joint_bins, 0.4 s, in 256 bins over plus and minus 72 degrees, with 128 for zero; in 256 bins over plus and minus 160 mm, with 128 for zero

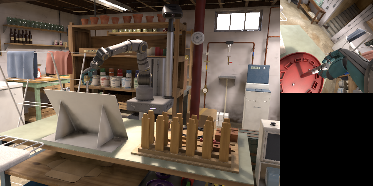R joints -13 19 -39 91 -25 58 74, 468 -239 261, 0 0 -100, 6 -100 0, 23, tips 13 22 104, 20 56 105, 5 57 105. Torso joints 584. Base. Camera 1756 636 461, -92 -36 -17, -37 93 1

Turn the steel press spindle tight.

128 128 128 128 128 128 128 44 128 132 128 128 125 128 128 124 128 128 128 128 128
